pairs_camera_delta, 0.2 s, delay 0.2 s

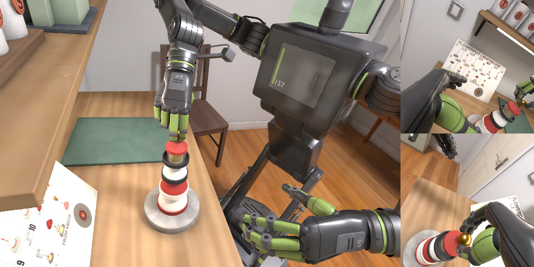R -50 -3 540, -13 79 60, -6 59 -80, 23, tips 15 25 124, 24 61 126, 7 64 126, -10 40 66, -21 39 60. L 120 122 398, -63 -18 75, 76 -31 57, 96, tips 15 12 123, 21 -106 124, 4 -106 125, -13 -107 122, -28 -104 102. Base. Camera 625, 12 -80 -59

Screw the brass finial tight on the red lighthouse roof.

R: position x=+0 y=+0 z=-1 rotation rx=-3.5 ry=+20.6 rz=+15.5 grip=-9 thumb thumb_x=+0 thumb_y=+7 thumb_z=-1 index index_x=-1 index_y=-6 index_z=-1 middle middle_x=+0 middle_y=-2 middle_z=-1 ring ring_x=+0 ring_y=+0 ring_z=+0 little little_x=+0 little_y=+0 little_z=-1 | L: position x=+0 y=+0 z=+0 rotation rx=-0.1 ry=+0.0 rz=+0.0 | base forward=+0 left=+0 turn_left=+0.0
